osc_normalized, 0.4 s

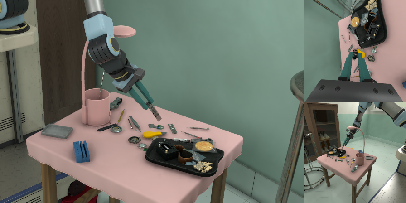R 282 -741 152, 56 -17 -81, -82 -3 -57, 16. Camera -632 -1683 825, 63 63 -45, 72 -69 4

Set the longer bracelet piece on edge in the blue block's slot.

[-0.385, 0.408, -0.091, -0.130, -0.238, -0.524, 1.00]
